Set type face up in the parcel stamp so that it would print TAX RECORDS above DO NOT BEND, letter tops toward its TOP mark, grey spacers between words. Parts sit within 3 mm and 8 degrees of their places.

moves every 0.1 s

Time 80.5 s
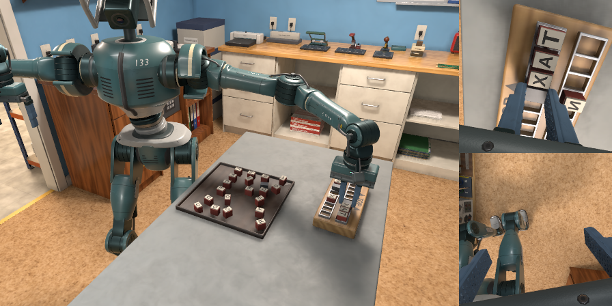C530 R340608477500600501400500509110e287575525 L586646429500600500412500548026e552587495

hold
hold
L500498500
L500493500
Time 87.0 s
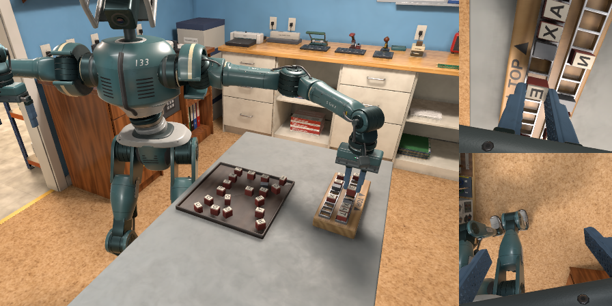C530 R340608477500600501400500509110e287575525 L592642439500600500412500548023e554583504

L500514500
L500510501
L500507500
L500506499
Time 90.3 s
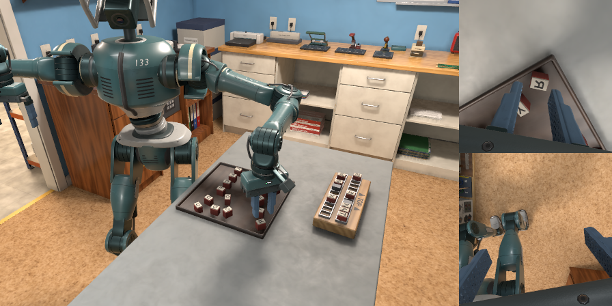C530 R340608477500600501400500508110e287575525 L526644416501600501406501466032e548593488

L497504499
hold
hold
hold
L500504501
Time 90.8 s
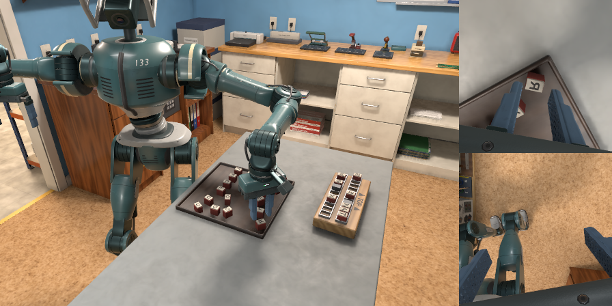C530 R340608477500600501400500509110e287575525 L525645416500600500406500465032e547594488

L501510501500501500500
L501514500
L501515500
L500512500
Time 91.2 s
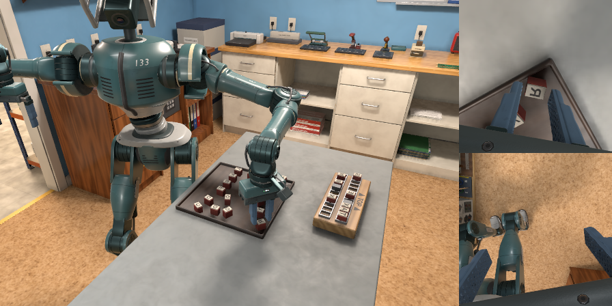C530 R340608477500600501400500509110e287575525 L525650416500600500406500466032e547595488

L500508500
L500504500
L500502500500500500484
Le500497498
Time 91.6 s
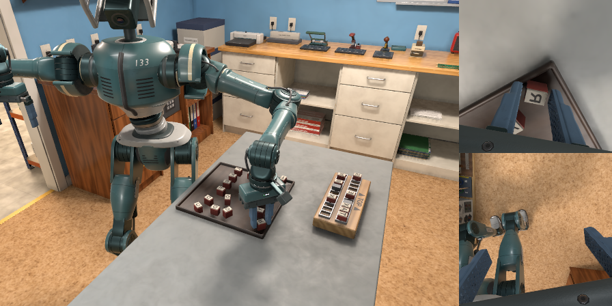C530 R340608477500600501400500509110e287575525 L525653416500600500406500466030e547596488

hold
hold
L500499500
L500492500500500500491
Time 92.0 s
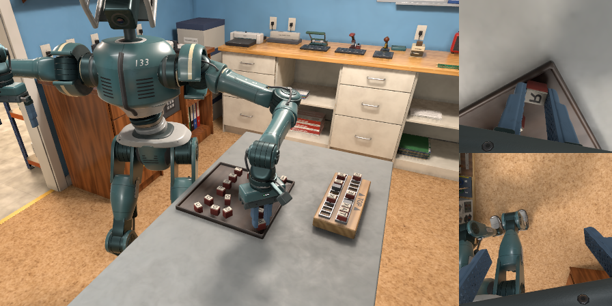C530 R340608477500600501400500509110e287575525 L525653416500600500406500466023e547595488

L500484500
L500471499
L501463500500499500500
L505468501500495500500
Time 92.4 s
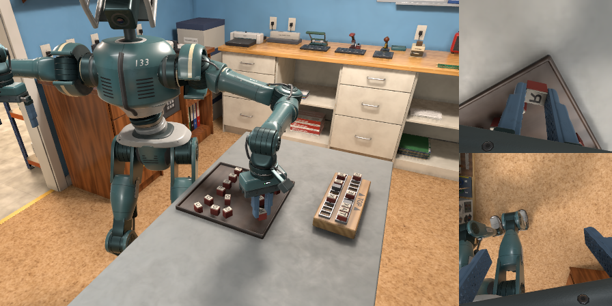C530 R340608477500600501400500509110e287575525 L526642416500600500406500465023e548592488

L511480503501488500500
L523492506501476500500
L535497509500464500500
L545500512499454500500
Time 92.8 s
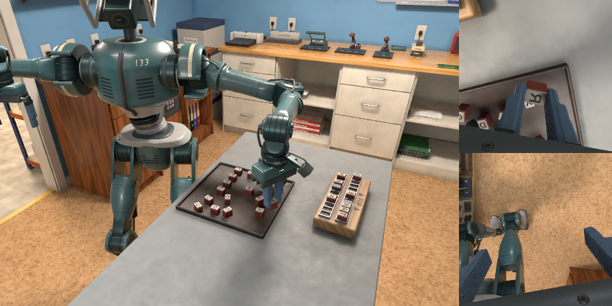C530 R340608477500600501400500508110e287575525 L535636419500600500423500436023e550589492

L550500513499449499500
L552500513500447499500
L552500514500447499500
L551500514500447499500
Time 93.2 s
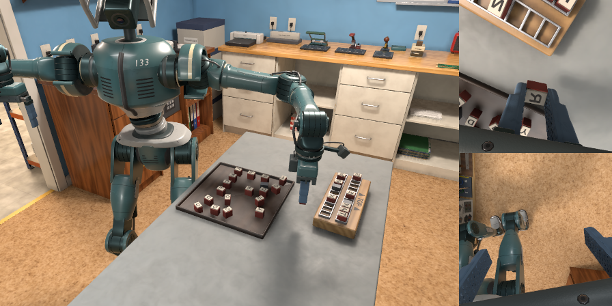C530 R340608477500600501400500509110e287575525 L556636425500600500489500401023e553585500

L552500514500446499500
L551500513500447499500
L550500513500448499500
L543502512500455499500
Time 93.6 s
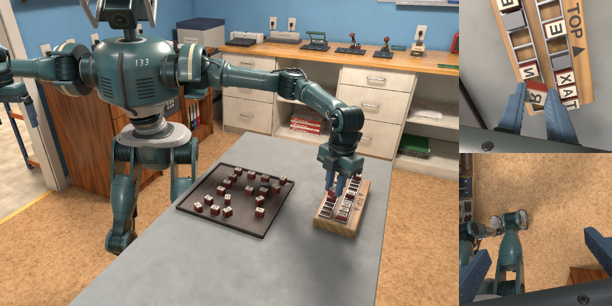C530 R340608477500600501400500509110e287575525 L578636431499600500563500422023e554584502

L535504509500463499500
L522504505500476499500
L512503503500488499500
L504502501500496499500
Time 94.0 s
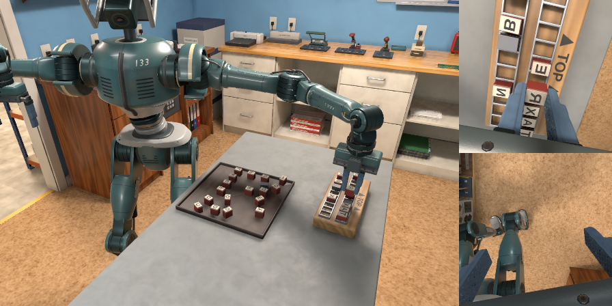C530 R340608477500600501400500509110e287575525 L589638434500600500587500451023e553585500

hold
hold
hold
L500506500
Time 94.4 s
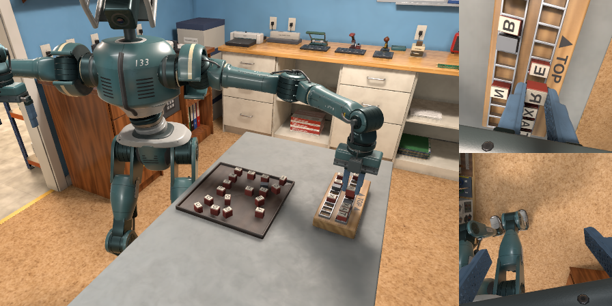C530 R340608477500600501400500509110e287575525 L589638434500600500588500452023e553585500

L500513500
L500515500
L500514500
L500510501
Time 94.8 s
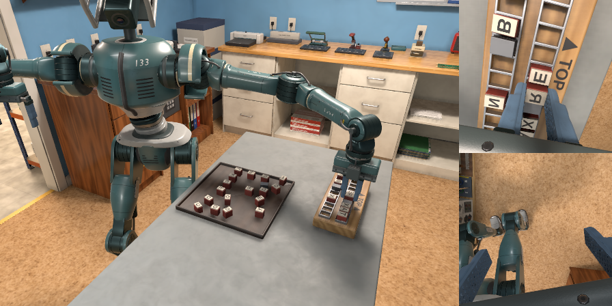C530 R340608477500600501400500509110e287575525 L589644434500600500588500452023e553587500

L500507501
L500504500
hold
hold
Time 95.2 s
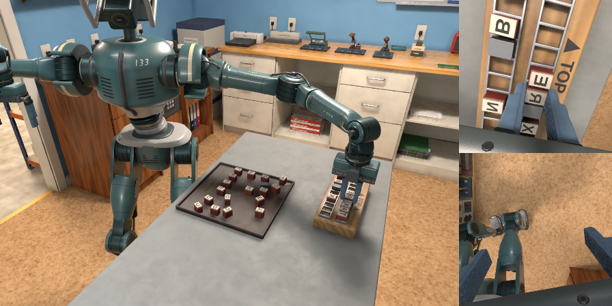C530 R340608477500600501400500509110e287575525 L589646434500600500588500452023e553587500

L500501500500499500510
L500501500500499500509
L500500500500500500500
hold
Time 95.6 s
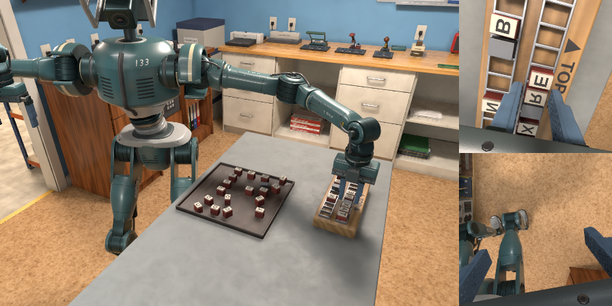C530 R340608477500600501400500509110e287575525 L589646434500600500588500453032e553587500

L500496500
L500491500
L499486500500501500500
L496483500500504500500
